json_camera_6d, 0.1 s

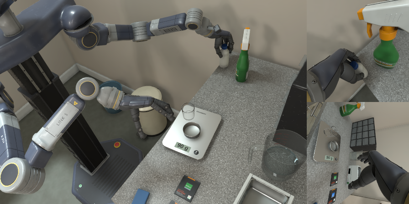R 7 74 804, 50 84 19, 85 -53 8, 90, tips 15 -5 125, 21 99 126, 3 99 125, -12 99 122, -27 96 107. L 327 -226 1155, 30 77 56, -83 50 -24, 34, tips 15 -21 124, 22 -69 125, 4 -72 125, -12 -64 122, -28 -66 109. Camera 1767, -17 -64 -75
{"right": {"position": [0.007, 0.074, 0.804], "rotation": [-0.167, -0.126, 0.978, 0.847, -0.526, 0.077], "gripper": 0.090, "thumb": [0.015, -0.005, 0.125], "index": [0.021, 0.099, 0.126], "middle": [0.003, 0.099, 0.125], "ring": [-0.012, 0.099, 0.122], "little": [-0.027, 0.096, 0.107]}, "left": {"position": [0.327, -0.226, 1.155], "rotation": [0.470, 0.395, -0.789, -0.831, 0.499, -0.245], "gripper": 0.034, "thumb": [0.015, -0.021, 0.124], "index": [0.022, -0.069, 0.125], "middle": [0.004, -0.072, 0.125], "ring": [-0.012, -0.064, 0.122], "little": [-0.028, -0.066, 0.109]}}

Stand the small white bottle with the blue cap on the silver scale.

{"right": {"position": [0.007, 0.074, 0.804], "rotation": [-0.167, -0.126, 0.978, 0.847, -0.526, 0.077], "gripper": 0.089, "thumb": [0.015, -0.005, 0.124], "index": [0.021, 0.099, 0.126], "middle": [0.004, 0.099, 0.125], "ring": [-0.012, 0.099, 0.122], "little": [-0.028, 0.098, 0.105]}, "left": {"position": [0.323, -0.242, 1.137], "rotation": [0.469, 0.395, -0.790, -0.831, 0.499, -0.243], "gripper": 0.019, "thumb": [0.016, -0.033, 0.122], "index": [0.021, -0.061, 0.124], "middle": [0.004, -0.067, 0.124], "ring": [-0.012, -0.064, 0.121], "little": [-0.028, -0.065, 0.109]}}
